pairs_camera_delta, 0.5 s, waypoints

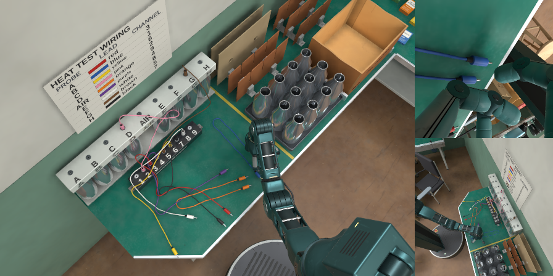R 223 103 1549, 32 73 61, 51 41 -76, 32, tips 0 30 107, 19 11 137, -19 11 137. Base. Camera 1505, 1 -39 -92

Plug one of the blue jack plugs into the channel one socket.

position x=-1 y=+15 z=+39 rotation rx=-0.2 ry=+0.1 rz=-1.2 grip=-1 thumb thumb_x=+0 thumb_y=-1 thumb_z=-1 index index_x=+0 index_y=+0 index_z=+0 middle middle_x=+0 middle_y=+0 middle_z=+0 | base forward=+0 left=+0 turn_left=+0.0
